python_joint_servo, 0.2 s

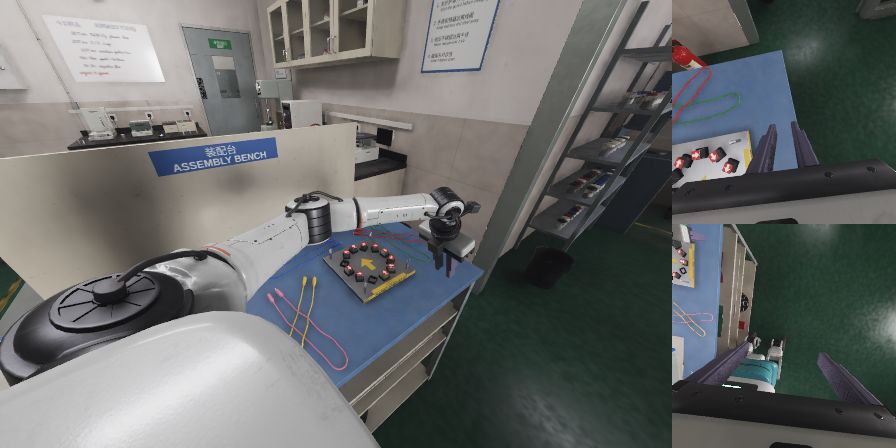R joints 150 32 -101 85 -39 115 -120, 335 -163 524, 0 0 -100, 0 -100 0, 128. L joints 75 36 -74 66 -112 71 23, 675 279 110, 37 -3 -93, -9 -100 0, 27. Torso joints 404. Base. Head 54 32. Camera 123 72 575, 50 68 -53, 81 -59 0
right.servo_j([2.618, 0.552, -1.761, 1.481, -0.687, 2.000, -2.098])
right.gripper.move(0.128)
left.servo_j([1.314, 0.632, -1.293, 1.145, -1.961, 1.244, 0.410])
left.gripper.move(0.027)
torso.move(0.404)
base.move(0.000, 0.000, 0.000)
head.move(0.938, 0.558)

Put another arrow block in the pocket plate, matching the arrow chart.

right.servo_j([2.619, 0.550, -1.760, 1.481, -0.685, 1.999, -2.095])
left.servo_j([1.313, 0.637, -1.291, 1.147, -1.959, 1.244, 0.407])
base.move(0.000, 0.000, 0.106)
